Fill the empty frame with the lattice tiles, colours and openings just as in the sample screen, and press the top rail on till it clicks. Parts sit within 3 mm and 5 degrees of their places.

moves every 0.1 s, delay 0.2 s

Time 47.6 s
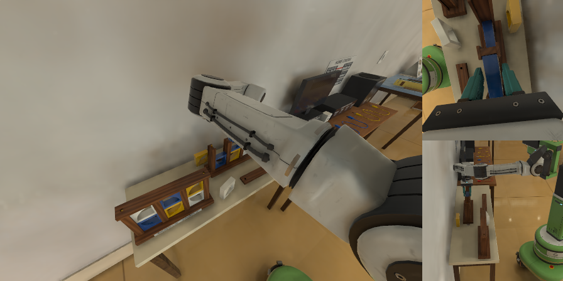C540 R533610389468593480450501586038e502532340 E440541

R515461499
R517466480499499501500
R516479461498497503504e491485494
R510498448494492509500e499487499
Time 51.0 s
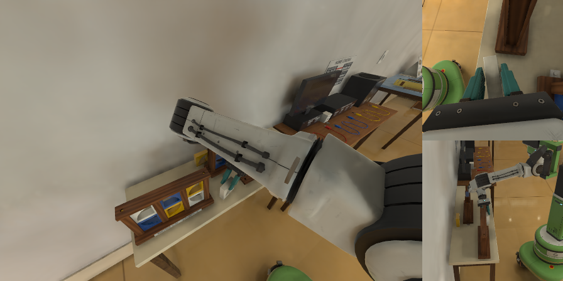C540 R520637339455575452428500569026e491543330 E440541

hold
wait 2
R500493500e500492502
R500484500
R500472500
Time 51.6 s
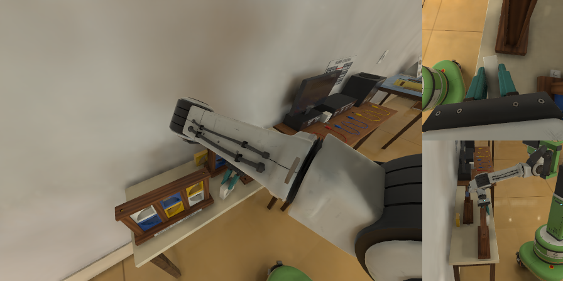C540 R520636339455575452427500569026e491542330 E440541

R501462500500501500500
R501452502500504500500e495466499
R501446504500506500500
R502443507499507501500
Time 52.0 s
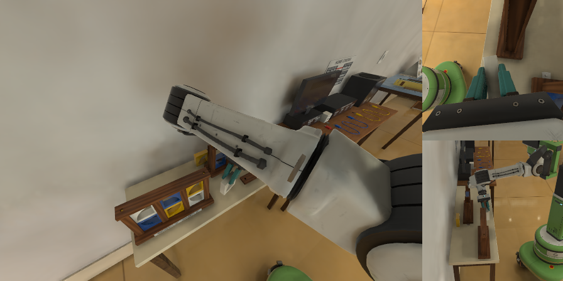C540 R520621339454576454429500571026e489531329 E440541

R501443512499508501500e504460501
R499446520499509500500e509452502
R497450527500509500500e515449503
R494456536500508500500e515461503
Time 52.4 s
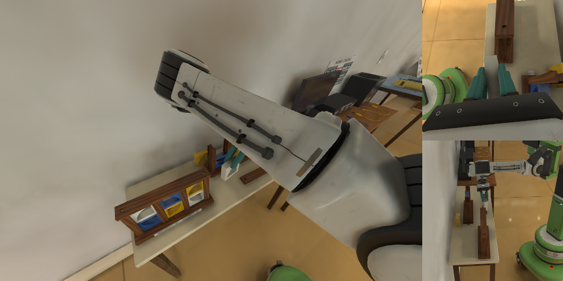C540 R521598344449575459438500578026e490514329 E440541

R491463543500508500500e514474504
R487474548500507500500e514487507
R485484550500506501500e514496510
R485498544e513506512
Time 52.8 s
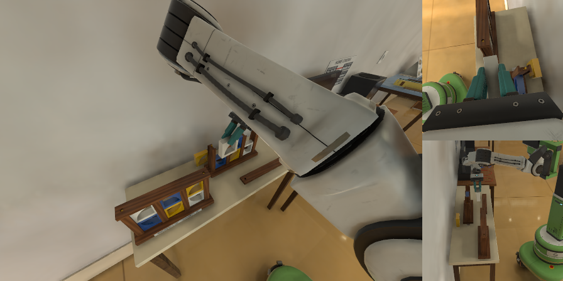C540 R516582364444576465448501585026e496501331 E440541

R487508535e511512512
R492514521e507514509
R496514510e503511505
R499510503e501506502
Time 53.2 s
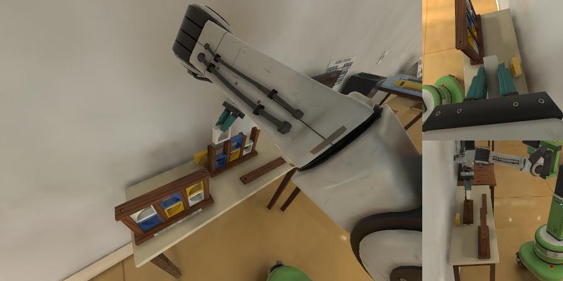C540 R512585376443575466449500586026e500505336 E440541

hold
R500500500
hold
hold
R500505500
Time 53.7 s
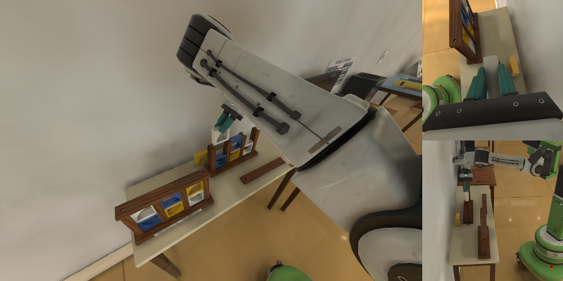C540 R512587377443575467450500586026e501507336 E440541

R500511500
R501513500
R501511500e501505503
R500512500e501506503
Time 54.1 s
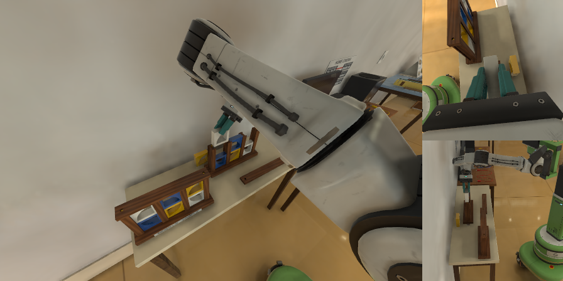C540 R512591377443575467450500586026e501510337 E440541

R500517500e501507502
R500526500
R500531500
R500531499501500500500
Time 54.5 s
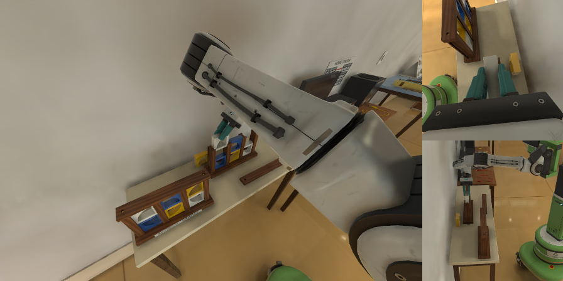C540 R512601377443575466450500586026e502515339 E440541

R500525500
R500517500
R500512500500500500512
R500507500
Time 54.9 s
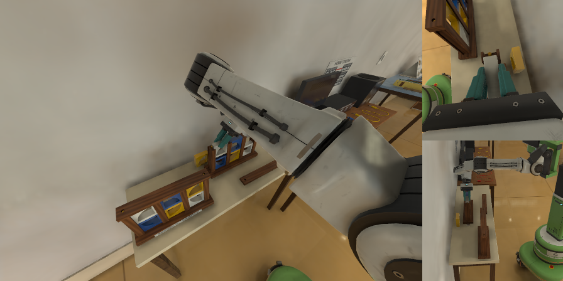C540 R512611377443575467450500586026e502523340 E440541

hold
hold
hold
hold
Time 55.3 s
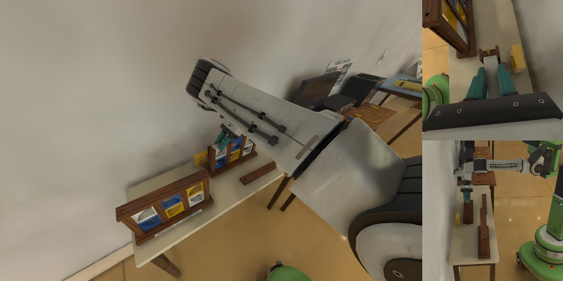C540 R512612377443575467450500586035e503525340 E440541

hold
hold
R506493502e505494503
R512485506e509490505
R520473510e514486508
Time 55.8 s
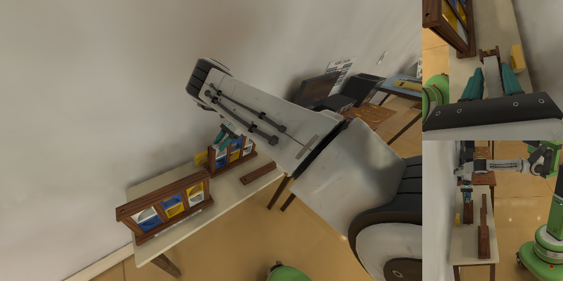C540 R512612377443575467450500586038e503524340 E440541

R525466509500498500500e515485508
R530462494500491500500e508483503
R530464475499481500503e499486498
R524472459499470500500e490483492
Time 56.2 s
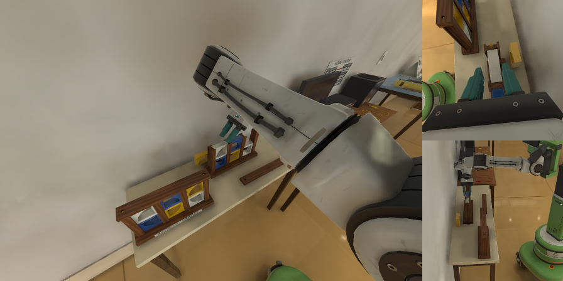C540 R522599379445576464445500584038e508517343 E440541

R516481450498462500500e477487484
R506489447498457500500e463496475
R499495450498455499503e454503467
R490501455498455499500e449506458
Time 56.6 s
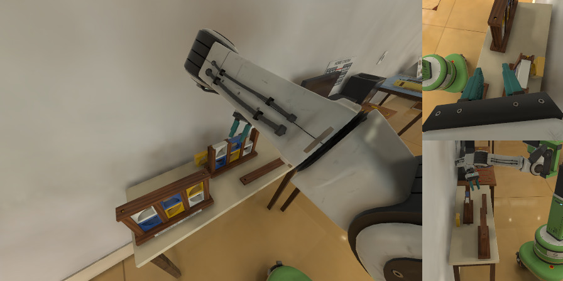C540 R529590360469575442412501548041e499512337 E440541

R482506462498455499500e448509451
R474511472498455499500e451513447
R469515484499456498500e458516448
R466518497499456498500e465519450
